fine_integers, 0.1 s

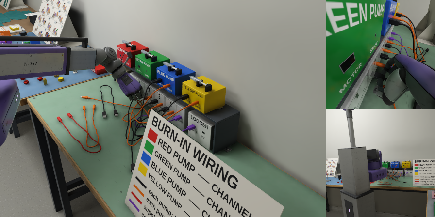R 584 362 849, 38 25 -89, 40 -91 -9, 0, tips 18 35 104, 19 60 104, 7 32 70, -8 29 64, -17 31 57. Base. Camera 443 -879 1530, 16 84 -51, 98 -19 -1
58370,36212,84850,-28383,-5555,-6426,0,1800,3536,10405,1874,5958,10359,669,3234,7017,-821,2914,6435,-1744,3146,5680,0,0,0

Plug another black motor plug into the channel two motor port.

58879,36414,84910,-28361,-5614,-6826,2,2327,6498,7882,2556,3409,8119,668,3237,7036,-863,2947,6323,-1685,3142,5775,3,1,0
